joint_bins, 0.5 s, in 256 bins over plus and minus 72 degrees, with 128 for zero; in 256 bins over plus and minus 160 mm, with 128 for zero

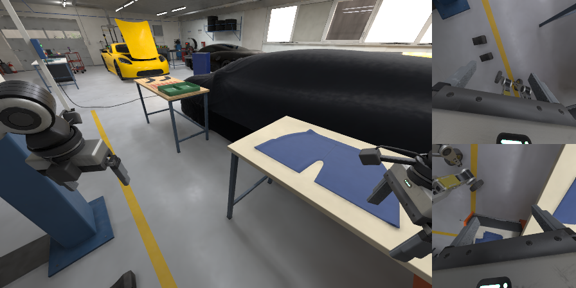R joints -50 95 58 130 97 -94 -24, 309 -331 432, 0 0 -100, 93 -36 0, 110. L joints 96 76 -83 129 88 -94 63, 365 300 452, 19 4 -98, 19 -98 0, 110. Torso joints 456. Base. Head 3 34. Camera 129 5 738, 82 4 -57, 5 -100 0

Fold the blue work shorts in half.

128 128 128 128 128 128 128 255 128 128 128 128 128 128 128 255 128 185 121 106 128 128
